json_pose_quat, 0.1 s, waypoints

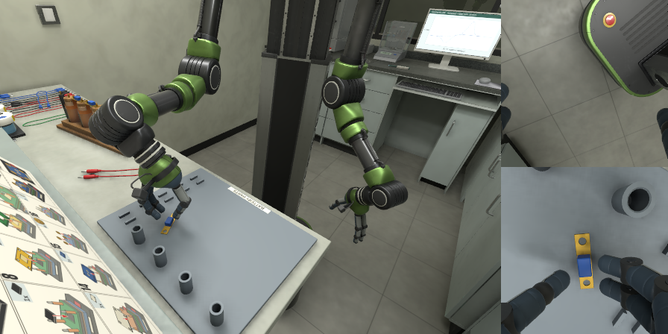R 564 -126 900, -1 0 -100, 20 -98 0, 25, tips 0 -22 145, 12 20 147, -12 20 147. L 166 316 674, -11 -10 -99, -69 -71 15, 126, tips 0 75 145, 12 -74 147, -12 -74 147. Base. Camera 915 192 1337, -79 -26 -56, -35 93 6
{"right": {"position": [0.564, -0.126, 0.900], "rotation": [0.001, -0.995, -0.098, 0.003], "gripper": 0.025, "thumb": [0.000, -0.022, 0.145], "index": [0.012, 0.020, 0.147], "middle": [-0.012, 0.020, 0.147]}, "left": {"position": [0.166, 0.316, 0.674], "rotation": [0.066, 0.923, -0.378, -0.033], "gripper": 0.126, "thumb": [0.000, 0.075, 0.145], "index": [0.012, -0.074, 0.147], "middle": [-0.012, -0.074, 0.147]}, "base": [0.000, 0.000, 0.000]}

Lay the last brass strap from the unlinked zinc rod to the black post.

{"right": {"position": [0.563, -0.126, 0.880], "rotation": [0.000, -0.996, -0.094, 0.003], "gripper": 0.016, "thumb": [0.000, -0.017, 0.145], "index": [0.012, 0.015, 0.147], "middle": [-0.012, 0.015, 0.147]}, "left": {"position": [0.166, 0.315, 0.674], "rotation": [0.066, 0.923, -0.378, -0.032]}, "base": [0.000, 0.001, 0.000]}
